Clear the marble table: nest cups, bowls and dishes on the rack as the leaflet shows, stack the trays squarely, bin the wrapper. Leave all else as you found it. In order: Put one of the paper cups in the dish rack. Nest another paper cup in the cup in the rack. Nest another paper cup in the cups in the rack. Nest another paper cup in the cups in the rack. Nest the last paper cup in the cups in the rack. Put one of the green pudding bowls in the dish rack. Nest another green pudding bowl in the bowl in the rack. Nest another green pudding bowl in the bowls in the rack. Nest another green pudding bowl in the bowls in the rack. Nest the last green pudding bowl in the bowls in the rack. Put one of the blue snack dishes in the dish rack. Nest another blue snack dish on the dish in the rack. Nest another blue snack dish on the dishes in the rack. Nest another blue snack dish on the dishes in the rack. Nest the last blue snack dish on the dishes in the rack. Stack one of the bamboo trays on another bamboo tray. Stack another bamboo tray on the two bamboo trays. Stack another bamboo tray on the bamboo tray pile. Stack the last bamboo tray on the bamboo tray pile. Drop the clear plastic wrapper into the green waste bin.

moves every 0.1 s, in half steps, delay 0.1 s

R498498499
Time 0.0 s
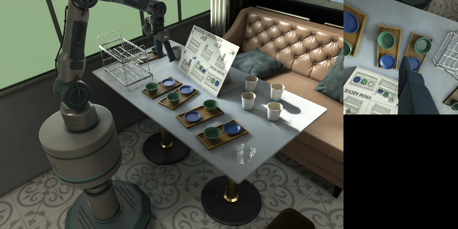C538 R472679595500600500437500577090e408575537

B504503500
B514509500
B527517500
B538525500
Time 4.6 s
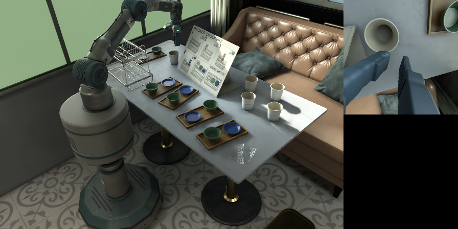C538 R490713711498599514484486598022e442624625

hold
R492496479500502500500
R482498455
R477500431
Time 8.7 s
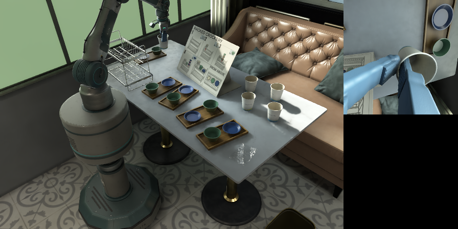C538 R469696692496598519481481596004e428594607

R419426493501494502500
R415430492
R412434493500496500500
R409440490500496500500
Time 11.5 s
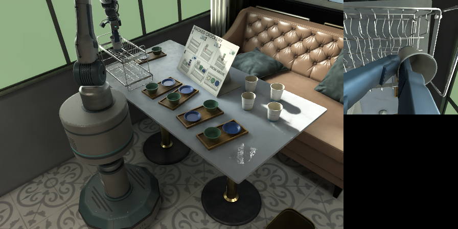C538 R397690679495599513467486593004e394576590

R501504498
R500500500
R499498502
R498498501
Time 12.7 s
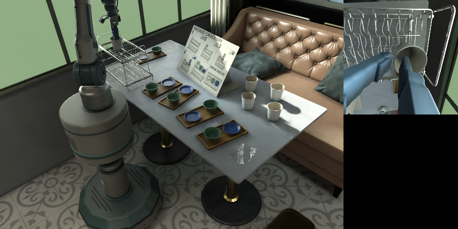C538 R398683680495599513467486593017e394575588

R573460449498506499500
R589472439498508499500
R592478435498508499505
R590486435498506499500
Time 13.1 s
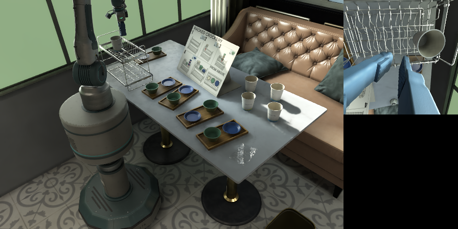C538 R414674670496599512472487595017e397572578

R590490435499506498500
R592494435497508497500
R592496435497508497500
R593500433496506499500
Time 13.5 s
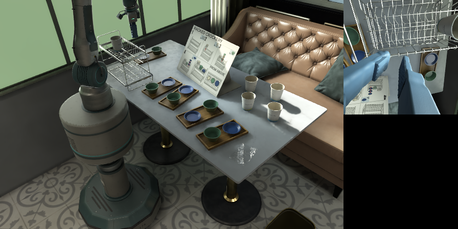C538 R431672658497599512476488596022e400570571

R593502433498506499500
R593502433499508498500
R593504433499508498500
R593508433497508497500
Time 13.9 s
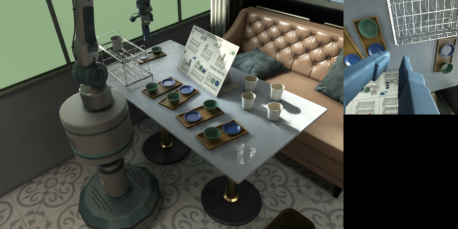C538 R453673643497599511481489598022e403570567

R592510435497508497500
R592510435499506498500
R590512435499506498500
R590516435499508498500
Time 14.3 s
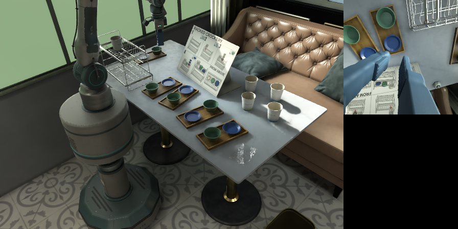C538 R472675630498599511486489598022e409571566

R590516435499508498500
R592516435499508498500
R590518435499506498500
R590520437499506498500
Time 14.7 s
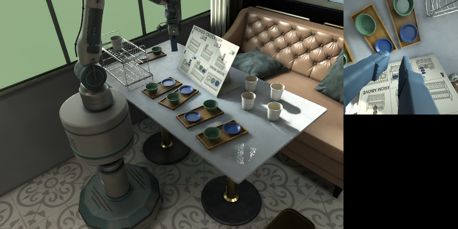C538 R489678619499599511491489599022e418573566

R590522437499508498500
R590522437499508498500
R588524436499508498500
R587524438501508498500
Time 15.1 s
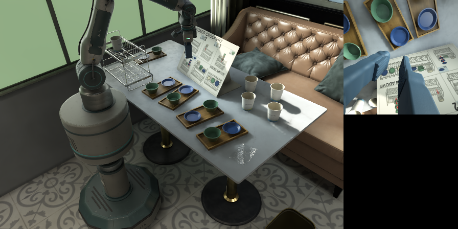C538 R511683604500599510497490599022e430577565

R587526438501508498500
R587528438501508498500
R587528438499506498500
R587528438499508498500
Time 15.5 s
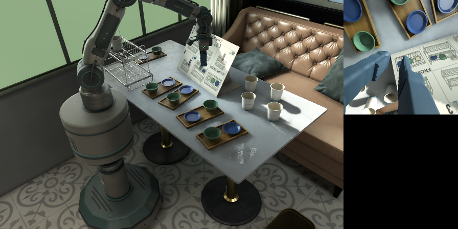C538 R529689591500599511503489599022e444584563

R585530439501508498500
R585532439501508498500
R585534439501508498500
R584534441501508498500
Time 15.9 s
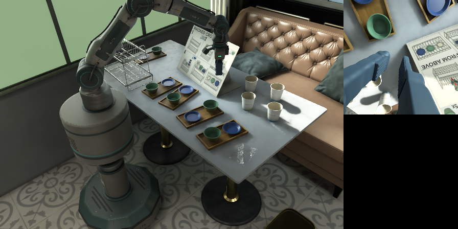C538 R548696578501599511508489599022e459594559

R582536441501508498500
R582538441501506498500
R580540442502506499500
R577542443502508499500
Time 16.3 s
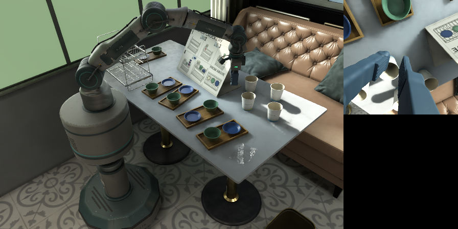C538 R564703567501599512512488598022e473609553

R572544446501508498500
R554542459501506498500
R535536475501504498500
R514518489
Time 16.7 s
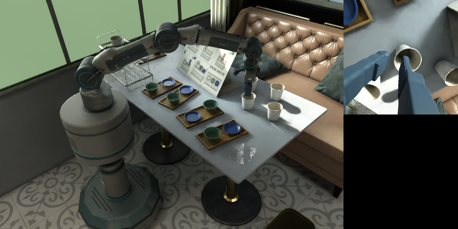C538 R580712556501599514517486598022e485630547

R503504497
hold
hold
hold
hold
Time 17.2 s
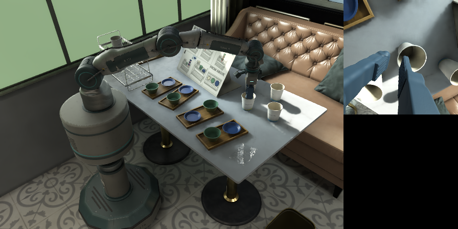C538 R582715554502599514518486597022e487635547

R495496503
hold
R495496503
R496496501
hold
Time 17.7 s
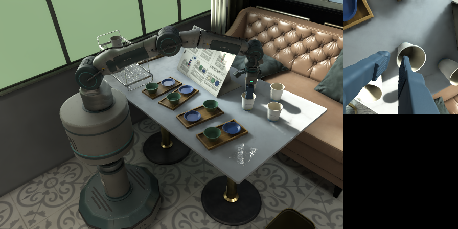C538 R582715555502599514518486597022e486634547

hold
R496512505
R498528508
R499542510
R500544508
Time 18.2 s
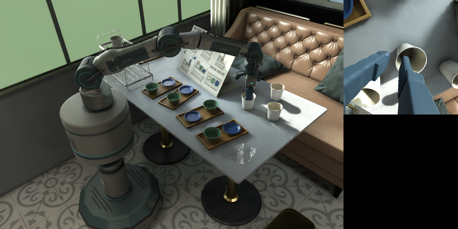C538 R582719556502599514518486597022e487636547

R496540505
R495530503500500500485
R496518499
R497510495
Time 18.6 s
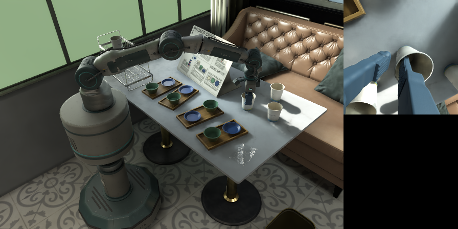C538 R582728557502599514518486597012e488640548

hold
R494500498
hold
hold
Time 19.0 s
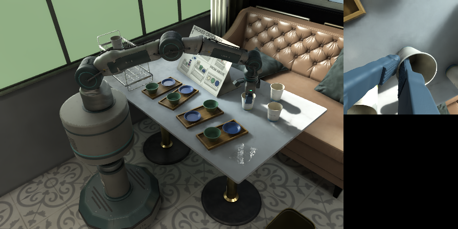C538 R582728556502599514518486597004e489640547

hold
R496500501
hold
hold
R496480501
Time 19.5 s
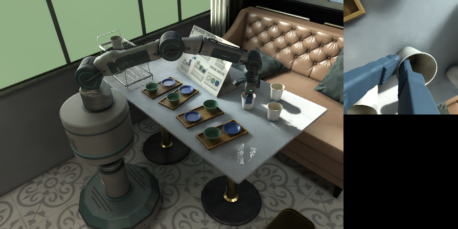C538 R582728556502599514518486597004e489640547

R491458503
R471436514501502498500
R447432530
R426430545501500496500
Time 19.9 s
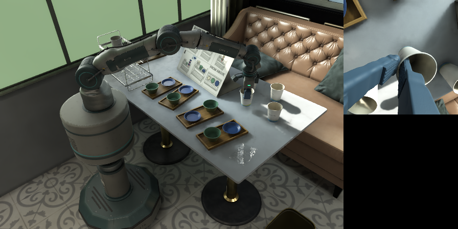C538 R580722557503599514519486597004e486633548

R418438553
R413442556501500498500
R414446560501502498500
R412448559
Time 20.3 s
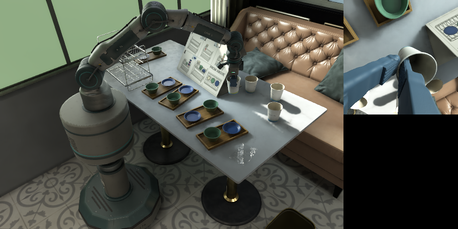C538 R562708569506599514519485597004e473609553

R411450561500500500500
R411454561500500500500
R410456563501500498500
R410456563
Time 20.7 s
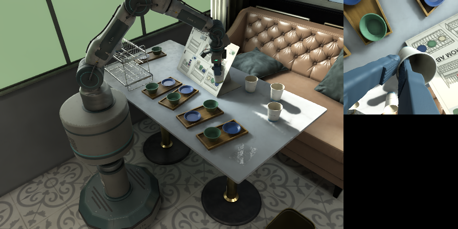C538 R543698582507599514519485597004e457593558

R410458565
R410460565
R410460565500500500500
R410462565
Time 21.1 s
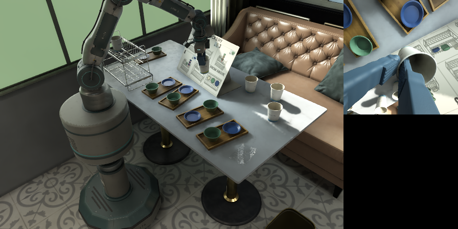C538 R524690595508599514519484597004e441582562

R409462567
R409464567502500501500
R407466567
R408466565
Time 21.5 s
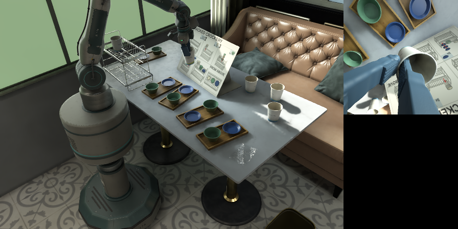C538 R505683609509599514519484597004e426575564

R408466565
R407468567
R407470567
R407472567
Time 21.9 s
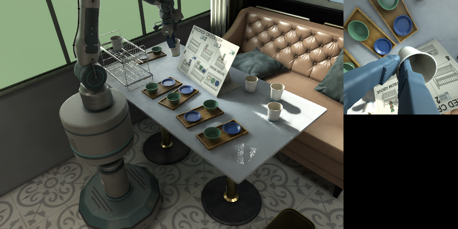C538 R486677623509599514519484597004e412571564

R406472564
R406472566501500502500
R406474566
R406474566501498504500
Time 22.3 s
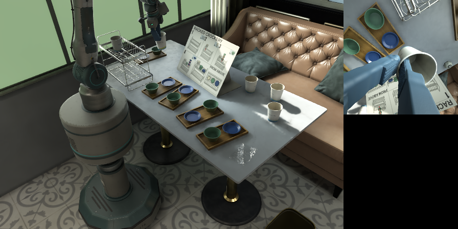C538 R466671636509599514520484597004e404569562

R404476564
R404478564
R404478564501500502500
R402478563501500504500
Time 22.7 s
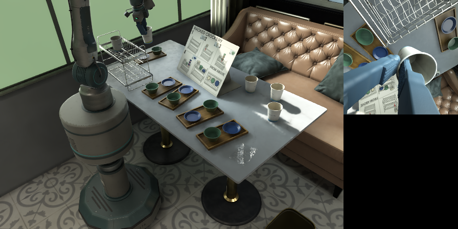C538 R446667650508599514519485597004e399569563

R403480561
R400482562501498504500
R399486560
R399488560501498504500
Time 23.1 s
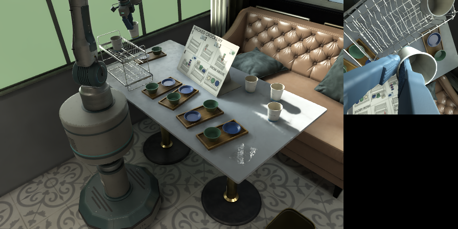C538 R425663662507599513519486597004e397569567

R400488558
R398494556503500505500
R401500552502500507500
R422508540
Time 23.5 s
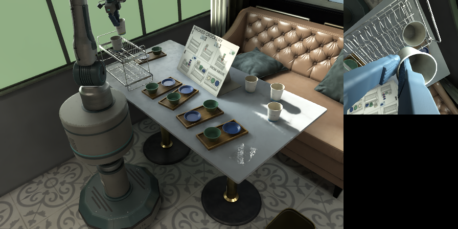C538 R403662674505599514519486597004e394571574

R447514526
R471510512501498502500
hold
hold
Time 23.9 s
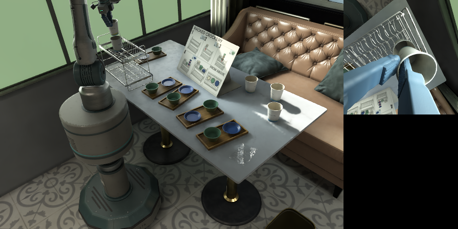C538 R394664679503599514518486597004e391572580

hold
hold
hold
R504498495
hold
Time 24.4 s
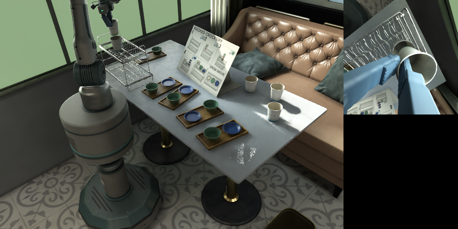C538 R394664679503599514518486597004e391572580

hold
hold
R499520496
R499544496
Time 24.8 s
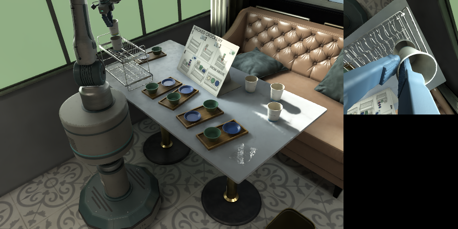C538 R394665679503599514518486597004e392572580

R499564496
R499572496
R499568496
R499554496
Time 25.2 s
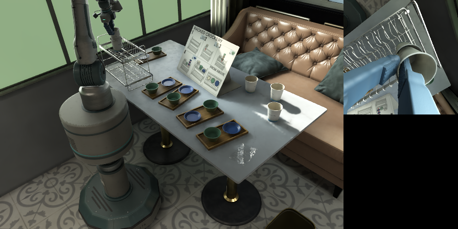C538 R394679679503599514518486597004e392574584

R501538496500500500500
R501526496500500500511
R501512498
R499504498
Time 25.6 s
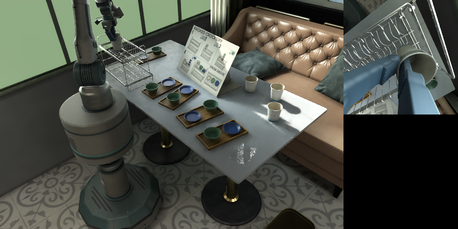C538 R394687679503599513518486597004e392575588

R500500500
R501498502
R501496502
hold
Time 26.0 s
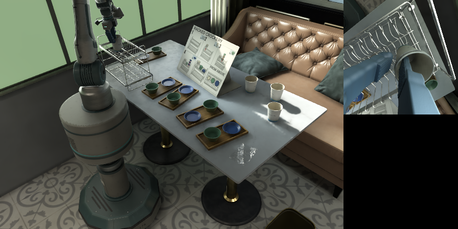C538 R394688679503599514518486597017e392576589

hold
hold
R500474500
R502452499
R509438490502502501500
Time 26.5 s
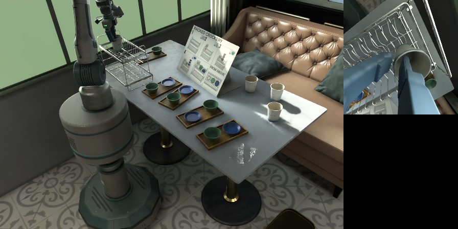C538 R394685680503599514518486597017e392576588

R523440480502504501500
R547452460504506499500
R572468438506508500500
R586480427508510500500
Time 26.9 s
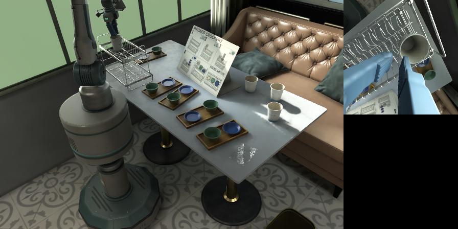C538 R402674674503599516522484596017e393572580

R587486425509510498505
R586490427507510498500
R588490428507510498500
R590490428507510498500
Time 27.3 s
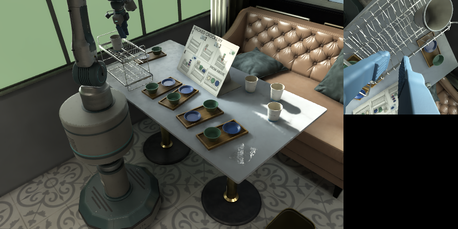C538 R420672659504597522529478593022e395569564

R592492429507510498500
R592494429506510500500
R593494431506510500500
R594494434507510498500
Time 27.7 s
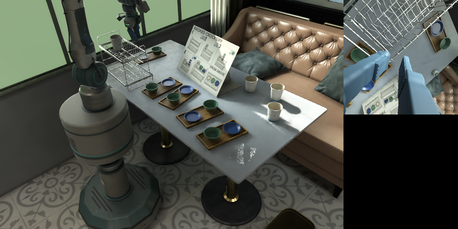C538 R439670645505596528535473589022e394568554

R594496434507510498500
R596498435509510498500
R598498437509510498500
R597498439506510500500
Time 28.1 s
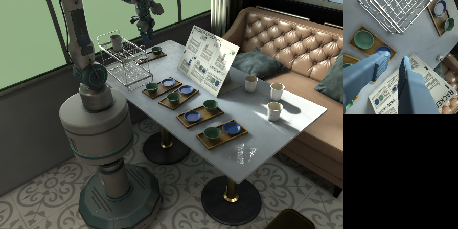C538 R459670632507594534541467585022e393568552

R599498441506510500500
R600500444506510500500
R602500444506510500500
R601502446508510500500
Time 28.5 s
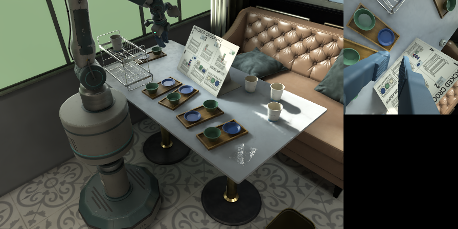C538 R480670620508592538547462580022e400568554

R603504449508510500500
R603506453508510500500
R603506455508510500500
R604506458508510500500
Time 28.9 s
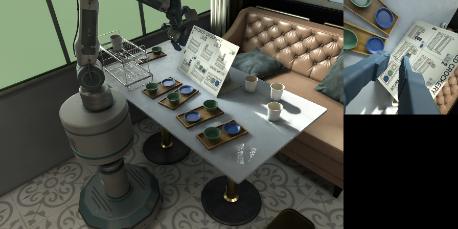C538 R502671610510589544553458573022e413570556

R604508460508510500500
R604510464509510498500
R603512468509510498500
R604514472508510500500
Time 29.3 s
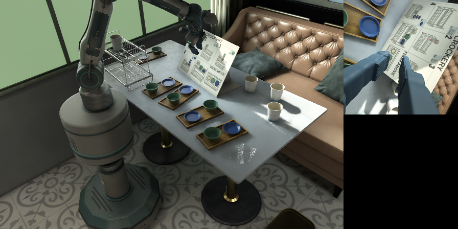C538 R525673602512586549558454567022e431576556

R605516477508508500500
R606520479508508500500
R605524483510510501500
R603530489510510501500
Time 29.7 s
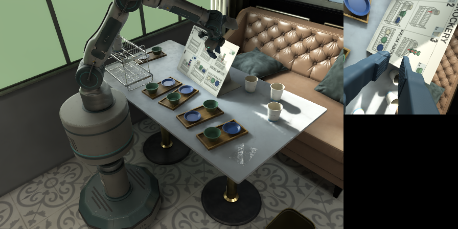C538 R545677598513584553562452561022e449586554

R602534493510508501500
R601540498510508501500
R597550503510510501500
R589560509510510501500
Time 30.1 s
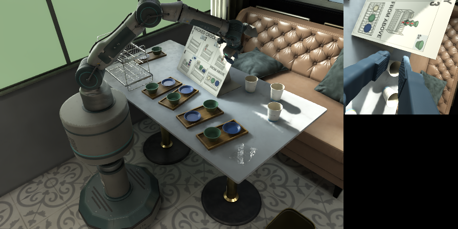C538 R571686596515580558568449553022e468603553

R580570513510510501500
R564582515511508499500
R546588514511508499500
R526576510508508500500
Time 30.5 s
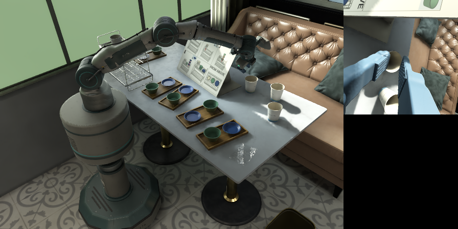C538 R587702598517576563571447545022e483626553

R509556505506506500500
R499528502
R498508501
R498498501500500500500
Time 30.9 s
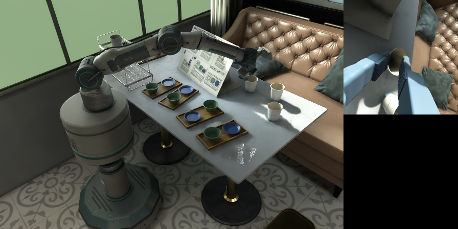C538 R590712599518573565573445541022e487636552

hold
hold
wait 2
R495494503
R493494504
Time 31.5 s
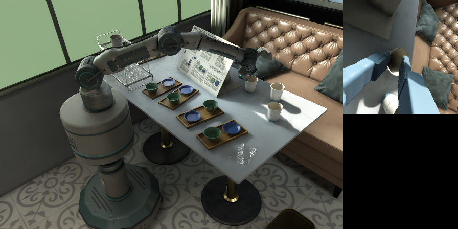C538 R590713599518573565573445541022e487636552

hold
hold
hold
R499512504
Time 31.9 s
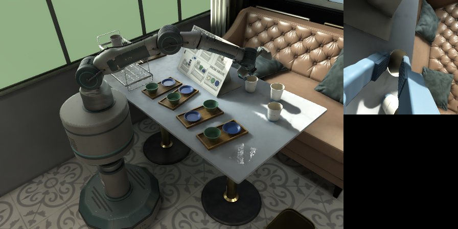C538 R589712600518573565573445541022e487635553

R501528511
R502540515
R500542513
R499536510
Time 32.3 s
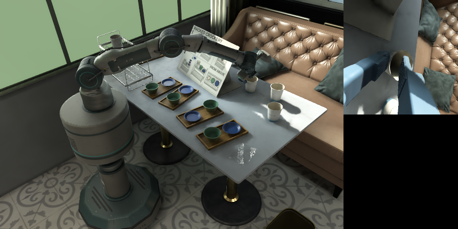C538 R590719602518574565573446541022e488639553

R498530508500500500485
R496518507
R494512505
R495502503
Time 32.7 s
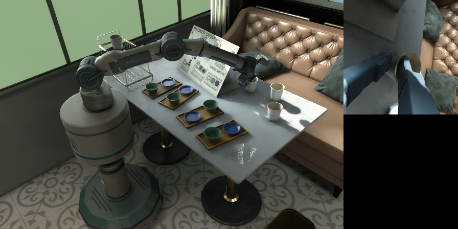C538 R590725603518574565573446541009e489644554

hold
hold
R496496501500500500497
hold
